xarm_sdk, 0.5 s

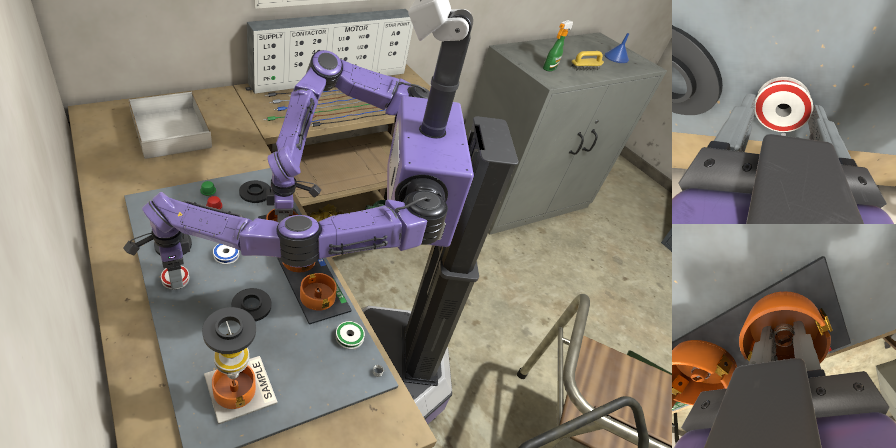R 417 51 45, 0 0 -100, 20 -98 0, 24. L 661 280 39, 0 1 -100, -44 90 0, 67. Base. Camera 268 1139 1078, 0 -73 -68, -99 -8 9
right.set_servo_cartesian([416.6, 51.1, 44.5, 179.9, 0.2, 11.3])
right.set_gripper_position(221)
left.set_servo_cartesian([661.5, 280.1, 38.7, 179.8, 0.2, -153.8])
left.set_gripper_position(604)
base.move(0.0, 0.0, 0.0)

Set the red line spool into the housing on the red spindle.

right.set_servo_cartesian([416.3, 50.5, 41.7, 179.9, 0.1, 11.4])
right.set_gripper_position(357)
left.set_servo_cartesian([661.5, 280.1, 38.5, 179.8, 0.2, -153.7])
left.set_gripper_position(513)
